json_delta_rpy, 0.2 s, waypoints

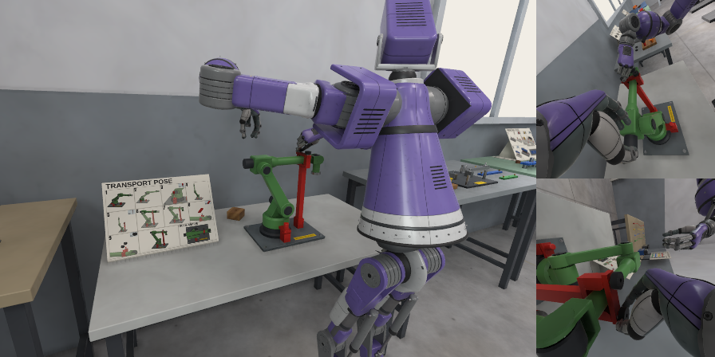R 507 5 387, 70 13 -70, -19 98 0, 10, tips 14 29 124, 16 64 125, 7 44 66, -10 41 57. L 413 294 473, -1 3 -100, -43 90 3, 38, tips 15 -20 124, 24 -73 125, 6 -73 125, -10 -40 66. Base. Camera -557 675 614, 86 -42 -29, -42 -91 4

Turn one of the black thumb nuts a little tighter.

{"right": {"position": {"x": -0.7, "y": 0.9, "z": 0.0}, "rotation": {"roll": 0.0, "pitch": 0.0, "yaw": -9.5}, "grip": 0.00, "thumb": {"thumb_x": 5.6, "thumb_y": 40.3, "thumb_z": -19.9}, "index": {"index_x": 7.4, "index_y": -40.1, "index_z": -22.1}, "middle": {"middle_x": 0.0, "middle_y": 0.0, "middle_z": -1.9}, "ring": {"ring_x": 0.0, "ring_y": 0.2, "ring_z": -0.4}}, "left": {"position": {"x": 0.2, "y": 0.0, "z": 0.0}, "grip": 0.39, "thumb": {"thumb_x": -0.1, "thumb_y": -0.1, "thumb_z": 0.0}, "index": {"index_x": -0.1, "index_y": 0.8, "index_z": 0.0}, "ring": {"ring_x": 0.0, "ring_y": 0.0, "ring_z": -0.2}}, "base": {"forward": 0.1, "left": 0.2, "turn_left": 0.0}}
